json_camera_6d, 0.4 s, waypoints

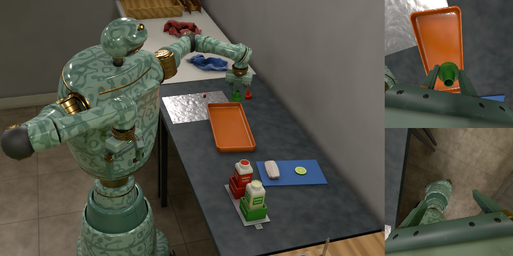R -208 119 1434, -4 82 57, -62 43 -66, 110. L 199 -139 2048, -3 81 58, 97 16 -18, 46. Base. Camera 2053, 4 -82 -57
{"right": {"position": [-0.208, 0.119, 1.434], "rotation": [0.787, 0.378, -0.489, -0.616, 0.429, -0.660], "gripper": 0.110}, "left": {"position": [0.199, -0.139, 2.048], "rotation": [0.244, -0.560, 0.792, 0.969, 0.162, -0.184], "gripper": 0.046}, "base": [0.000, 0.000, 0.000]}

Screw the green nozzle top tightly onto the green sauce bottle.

{"right": {"position": [-0.208, 0.119, 1.434], "rotation": [0.787, 0.378, -0.488, -0.616, 0.430, -0.660], "gripper": 0.110}, "left": {"position": [0.208, -0.076, 1.910], "rotation": [0.554, -0.463, 0.692, 0.832, 0.337, -0.440], "gripper": 0.041}, "base": [0.000, 0.000, 0.000]}
